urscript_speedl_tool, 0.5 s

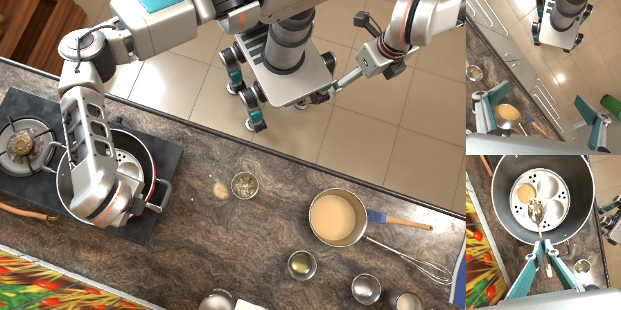R -251 806 47, -9 99 5, 40 -1 92, 8. L 314 778 341, 0 100 0, 90 0 43, 144. Camera 1068, -1 98 19, 100 1 0

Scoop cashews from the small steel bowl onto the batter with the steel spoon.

speedl(in_tool([0.100, -0.062, 0.000, 0.03, -0.67, 0.30]), a=5) # right
rq_move(244) # right
speedl(in_tool([0.000, 0.000, 0.000, 0.00, 0.00, 0.00]), a=5) # left
rq_move(0) # left
